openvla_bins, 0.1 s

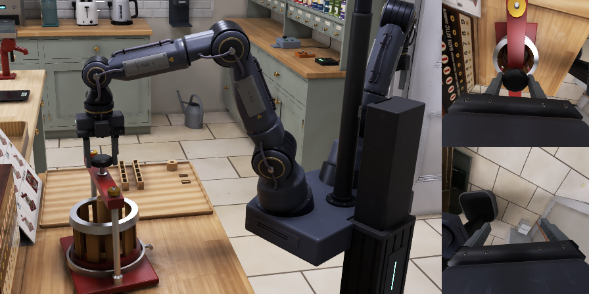R 623 -212 2107, -3 93 36, 73 -22 64, 110. L -293 35 1430, -3 93 35, 95 -9 31, 53. Base. Camera 1704, 3 -93 -36

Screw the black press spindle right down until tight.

128 128 128 128 128 128 255 128 128 128 128 130 129 100 128 128 128
